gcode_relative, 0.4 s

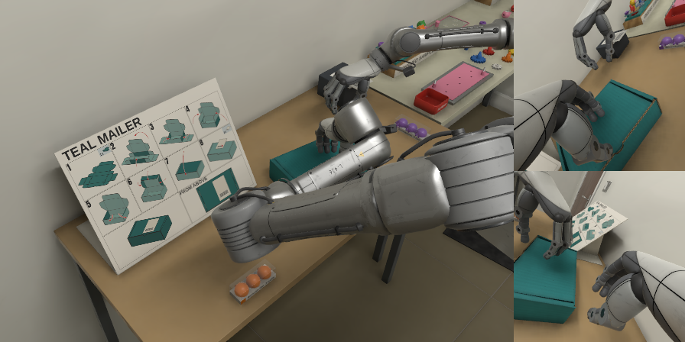R 665 -117 125, 2 27 -96, 38 89 26, 28, tips 15 29 134, 25 73 136, 7 73 135, -11 74 132. L 539 12 105, 3 -1 -100, -93 37 -3, 47, tips 13 -19 134, 25 -83 136, 7 -83 135, -11 -82 131. Base. Camera -121 698 916, 61 -41 -68, -56 -83 0

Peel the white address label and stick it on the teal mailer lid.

T1 G91 G1 X-19.5 Y-14.0 Z16.5 A-11.6 B1.1 C-10.2 S27.7
T2 G91 G1 X14.1 Y34.8 Z15.4 A-3.2 B-5.6 C-14.5 S24.5
T2 M100 (thumb) 0.4 -5.5 0.1
T2 M100 (index) 0.0 9.9 0.0
T2 M100 (middle) 0.0 8.1 0.1
T2 M100 (ring) 0.0 8.2 0.1
